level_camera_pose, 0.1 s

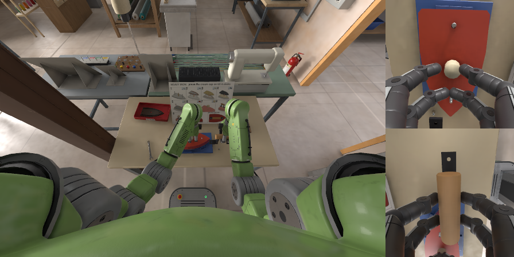R 182 670 328, 0 100 0, 1 0 -100, 23, tips 18 -20 146, 18 20 146, -18 19 146, -18 -20 146. L -1 720 351, 1 100 0, -3 0 100, 23, tips 18 20 146, 18 -20 146, -18 -7 142, -18 7 142. Base. Head 0 60. Camera 827, 0 87 50, 100 0 0
R545667332500600500501500400023t500500500i500500500m500500500r500500500 L500680338501600500497500600023t500500500i500500500m500500500r500500500 B500500500 E500500

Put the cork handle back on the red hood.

R534662333500600500502500400008t500515494i500478491m500477490r500522491 L490677332500600500497500600023t500499500i500501500m500496502r500504501 E500499
